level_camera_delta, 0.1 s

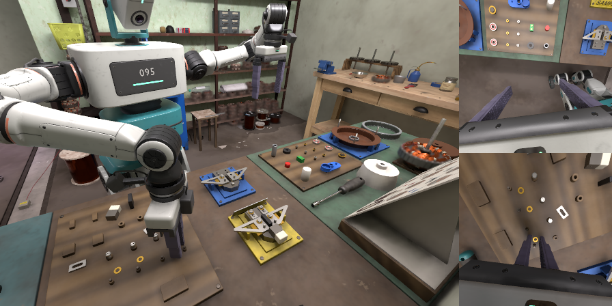R -108 432 299, 0 100 0, 1 0 100, 20. L 154 226 842, 0 100 0, -74 0 -68, 128. Base. Camera 444, 1 52 85, 100 -2 0

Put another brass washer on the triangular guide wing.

R500500500500500500497 L500500500 B500500500
